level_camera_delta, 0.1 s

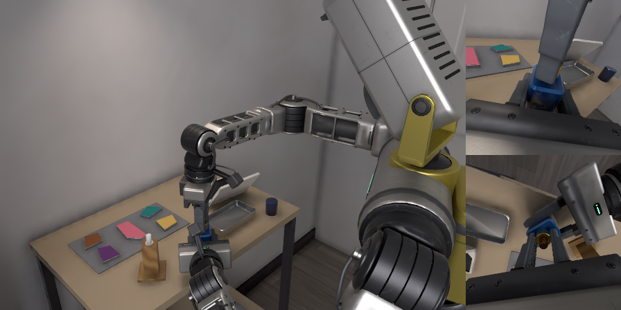R -69 540 765, 0 100 0, -20 0 -98, 24. L -71 585 778, -13 17 98, 99 0 14, 40. Base. Camera 627, 0 43 90, 100 0 0

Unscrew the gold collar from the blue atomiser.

R500500500500450500510 L500500499500500500490
